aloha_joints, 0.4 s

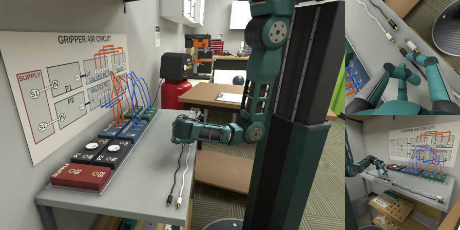R joints 5 -4 108 -80 -108 -103, 277 -204 904, -24 -55 -80, 26 76 -59, 27, tips 0 29 107, 16 9 152, -15 9 152. Torso joints 726. Base. Camera 588 579 1350, -29 -89 -36, -95 31 0
[0.087, -0.078, 1.893, -1.400, -1.892, -1.793, 0.18, 0.000, 0.029, 0.107, 0.016, 0.009, 0.152, -0.015, 0.009, 0.152, 0.726, 0.000, 0.000, 0.000]

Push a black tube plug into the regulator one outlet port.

[0.118, -0.087, 1.808, -1.371, -1.871, -1.661, 0.18, 0.000, 0.029, 0.107, 0.017, 0.009, 0.152, -0.015, 0.009, 0.152, 0.726, 0.000, 0.000, 0.000]
